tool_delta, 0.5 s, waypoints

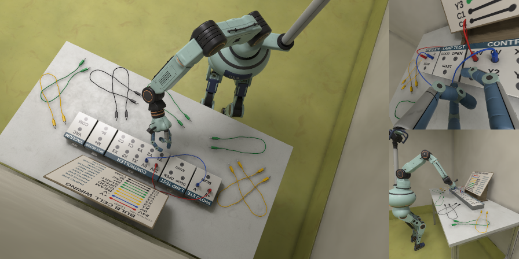R 29 1408 357, 25 55 -80, -51 77 37, 34, tips 0 29 102, 20 12 146, -20 11 147. Base. Camera 1531, 11 95 30, 99 -11 0

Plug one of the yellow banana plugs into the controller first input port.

R441455541512475437501t500500500i500500500m500501500 B500500500
